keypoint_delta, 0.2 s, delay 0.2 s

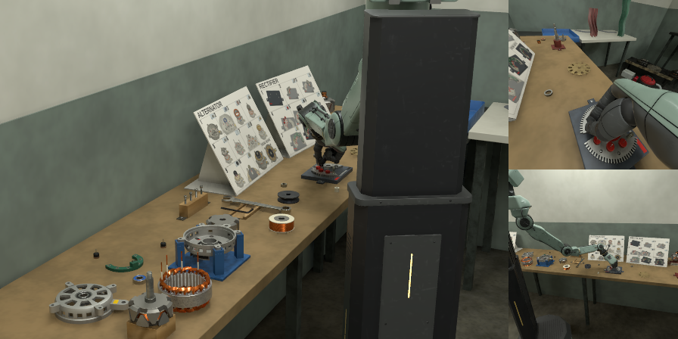R 244 840 2612, -23 88 41, 93 7 36, 0, tips 20 45 148, 23 61 150, 8 52 82, -13 48 73. Base. Camera 884, 0 32 95, 100 0 0

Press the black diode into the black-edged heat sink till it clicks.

R497512498497502495505502498t501510497i502492497m500500495r500502496 B500500500
